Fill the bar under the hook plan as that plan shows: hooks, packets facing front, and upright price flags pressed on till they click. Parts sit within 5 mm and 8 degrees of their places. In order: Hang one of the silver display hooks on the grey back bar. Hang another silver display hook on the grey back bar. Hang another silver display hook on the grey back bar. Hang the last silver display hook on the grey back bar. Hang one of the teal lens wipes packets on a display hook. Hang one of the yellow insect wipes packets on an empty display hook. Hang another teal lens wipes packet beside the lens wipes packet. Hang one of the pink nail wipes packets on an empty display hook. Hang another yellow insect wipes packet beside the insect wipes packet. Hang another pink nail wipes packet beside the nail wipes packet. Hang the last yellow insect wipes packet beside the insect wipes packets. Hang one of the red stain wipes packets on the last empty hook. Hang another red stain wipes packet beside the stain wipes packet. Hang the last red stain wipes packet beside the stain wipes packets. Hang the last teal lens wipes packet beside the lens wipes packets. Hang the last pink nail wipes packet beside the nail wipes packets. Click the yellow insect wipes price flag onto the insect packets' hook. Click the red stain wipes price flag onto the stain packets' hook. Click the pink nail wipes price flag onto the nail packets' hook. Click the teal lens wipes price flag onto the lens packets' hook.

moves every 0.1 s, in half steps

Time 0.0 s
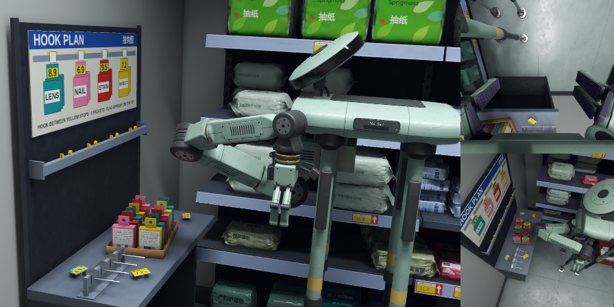C514 R538620566500600500474500404120e472585621

hold
R500494500
R500480500e500482500
R500466500e500464500
R500458500e498456499
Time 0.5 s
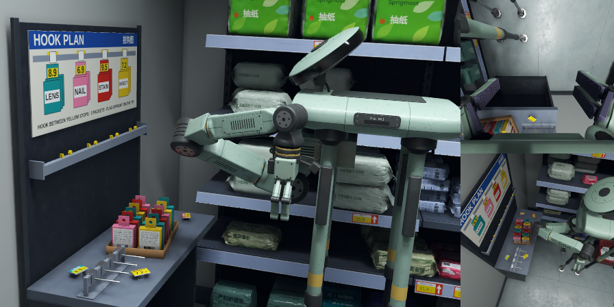C514 R538616566500600500474500404120e472581621

R500466500e498462499
R500480500
hold
hold
hold
hold
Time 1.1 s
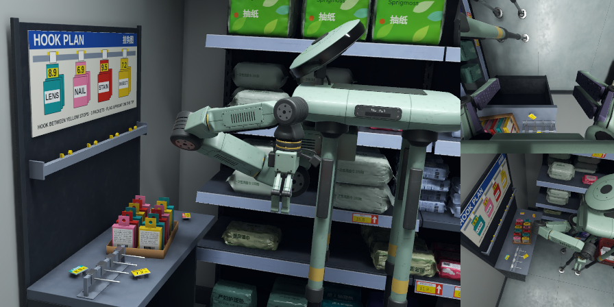C514 R538611566500600500474500404120e472577621

B500501501
B499505503
B498511508
B497519514
B497526519
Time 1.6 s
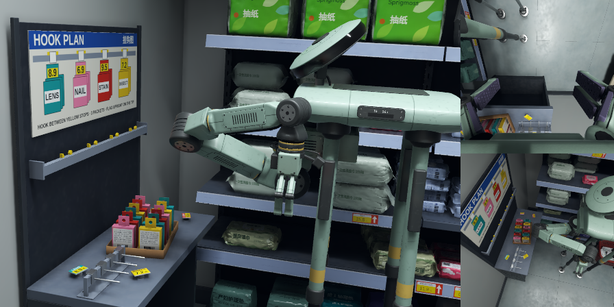C514 R539611559500600500476500403120e472577614

B496532523
B495537526
B494540529
B493541530
B493542531
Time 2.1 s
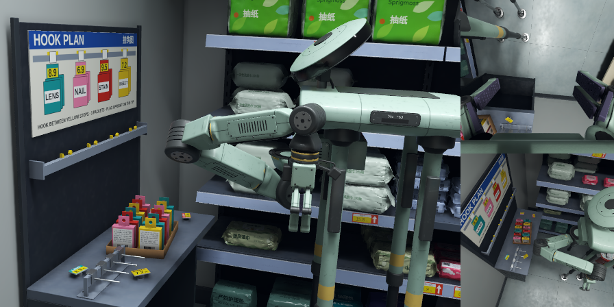C514 R545611533500600500486500401120e472576583

B493541530
B494539528
B495534524
B496529521
B497523517
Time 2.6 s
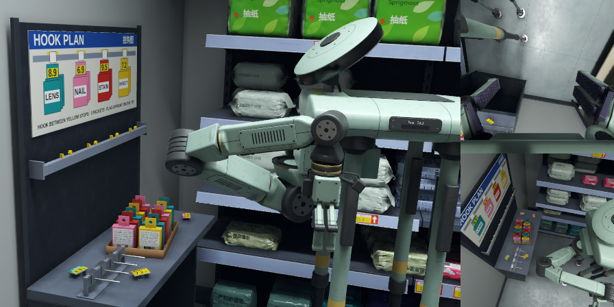C514 R551611511500600500494500400120e475576552

B498516512
B499508506
hold
hold
hold
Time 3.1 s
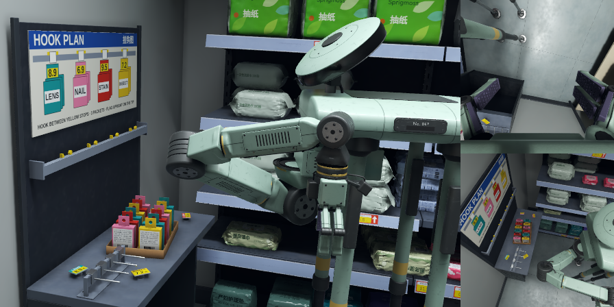C514 R553611506500600500496500400120e476576545

hold
hold
R497500501500502500460
R489502506499508502460
R477506514500518504460
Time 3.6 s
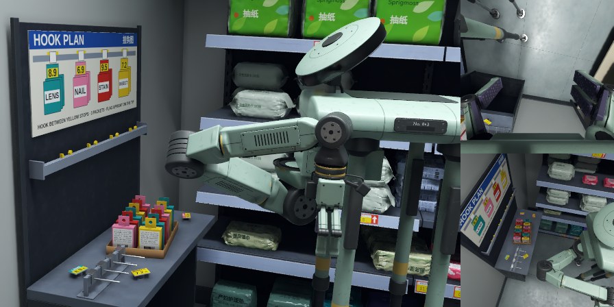C514 R552611506499600500494500400115e476576546

R454512527500534506460
R429516540501552509460
R406520554499568513460
R392524561498580514460
R384528565495586517460
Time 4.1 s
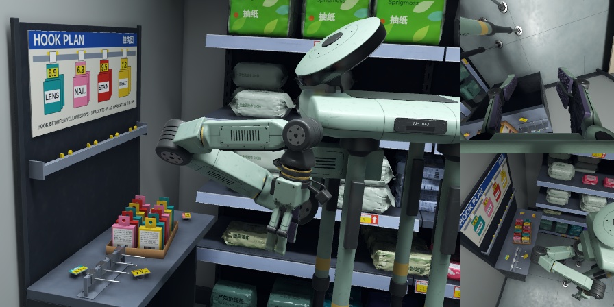C514 R530617519490599502441495419066e468574570

R384528567494586519460
R383526568492588518464e503504644
R384526567490586520500e512510637
R382526566487586521500
R378526569485586522500
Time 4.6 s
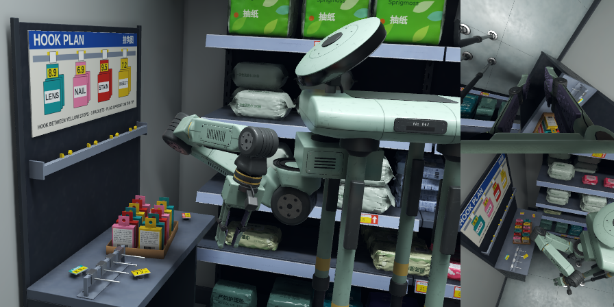C514 R500624536476597506404478484026e469576607

R384526567482584523500
R381528568479586524500
R386534561477582523500e542520591
R395542556477576523500e535526573
R399558551475576524500
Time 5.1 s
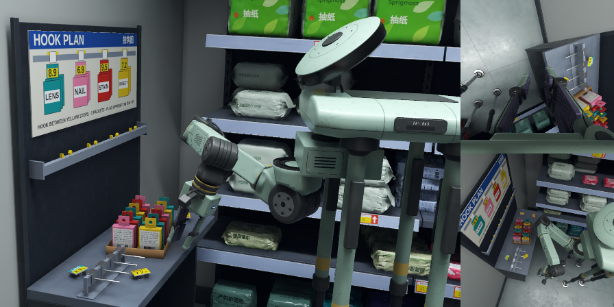C514 R471633551464593509425465556026e479581633

R398570548470578525500
R398576548468578526500
R395576550465580527500
R395578550464580529500e509562536
R398576548463576528500
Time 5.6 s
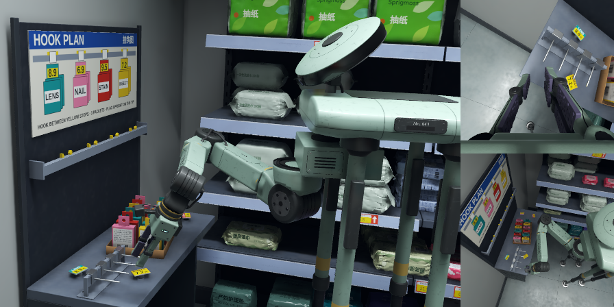C514 R445652564452587513487479597026e485592645

R411566541466564525500
R425556536471554523500
R447540523480538518500
R467526512486524512500
R483512504
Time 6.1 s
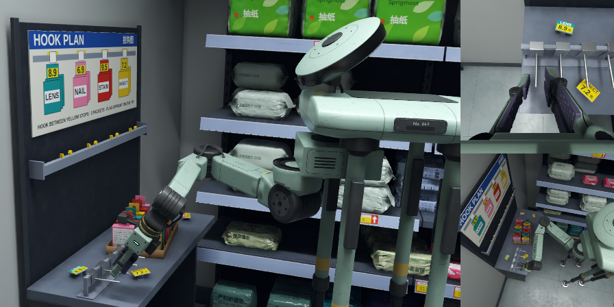C514 R431663571445582515525499597026e486605649

hold
R498500499
R500500500500500500500
R498502499
R493510501
R483524504
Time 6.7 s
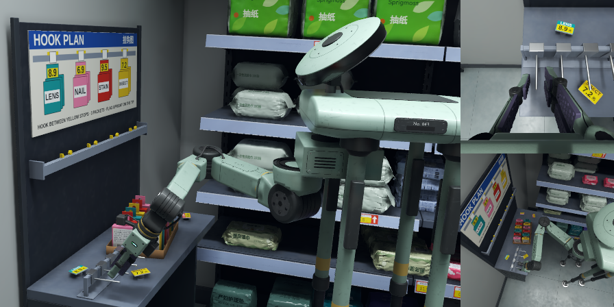C514 R429665571445582515526500597026e485606649

R469542507
R460554507
R465550507
R476534505499500502474
R488516504
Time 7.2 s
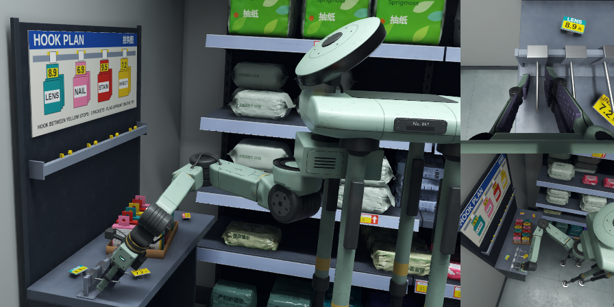C514 R421676573444582515526500597024e484612648

R496508500500500500500
hold
R500500500
hold
hold
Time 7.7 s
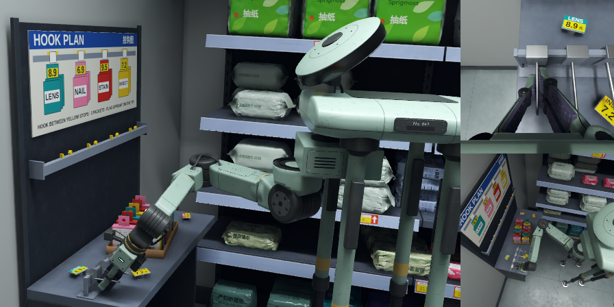C514 R421676573445582515526500597003e484613648

hold
hold
R500482500
R500460500
R498432506
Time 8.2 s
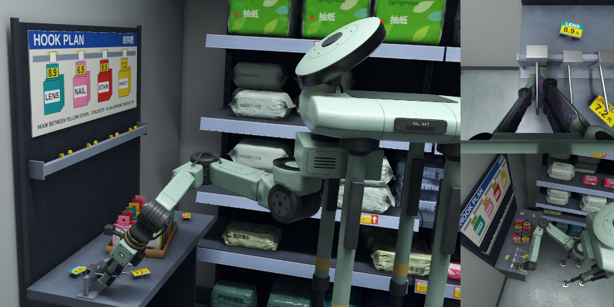C514 R421671573445582515526500597003e484611649

R495410513
R489388526
R484378539
R479370545
R480368548
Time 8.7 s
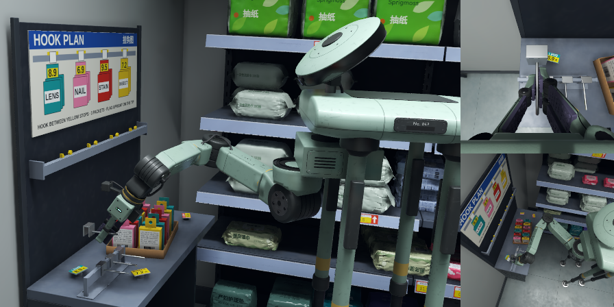C514 R417641581445582515526500597003e491598653

R480368548
R481372546501500498500
R478368547
R479370545
R478370547
